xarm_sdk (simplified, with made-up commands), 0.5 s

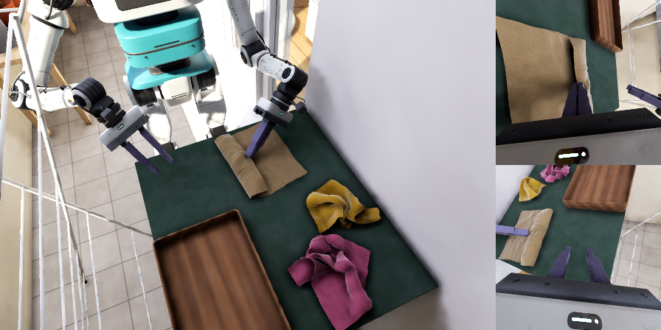R 485 -135 83, 50 39 -77, 20 -92 -34, 40. L 515 130 33, 32 -69 -65, 7 -67 74, 2. Base. Camera 1050 -75 784, -54 19 -82, 38 92 -3
right.set_servo_cartesian([485.2, -134.5, 83.2, -156.1, -32.8, -1.2])
right.set_gripper_position(265)
left.set_servo_cartesian([515.2, 129.7, 33.1, 131.3, -9.7, 16.8])
left.set_gripper_position(11)
base.move(0.0, 0.0, 0.0)

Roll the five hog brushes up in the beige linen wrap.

left.set_servo_cartesian([514.7, 131.4, 27.1, 131.3, -9.7, 16.8])
left.set_gripper_position(90)
base.move(-0.1, 0.0, 0.0)
